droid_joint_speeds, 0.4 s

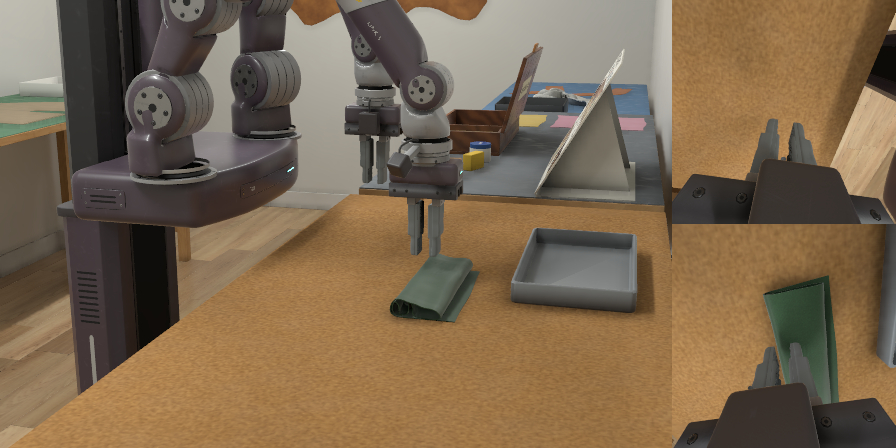R joints -1 22 25 97 0 36 -89, 449 -184 55, 0 0 -100, 100 -2 0, 16. L joints -21 -1 24 128 0 29 -69, 296 97 93, -1 0 -100, -100 1 1, 15. Torso joints 672. Base. Camera 719 -1432 413, -30 92 -25, 95 31 -1

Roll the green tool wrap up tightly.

[0.00, -0.08, 0.03, 0.10, 0.00, -0.05, 0.00, 0.83, 0.00, 0.00, 0.00, 0.00, 0.00, 0.00, 0.00, 0.84, 0.000, 0.000, 0.000, 0.000]
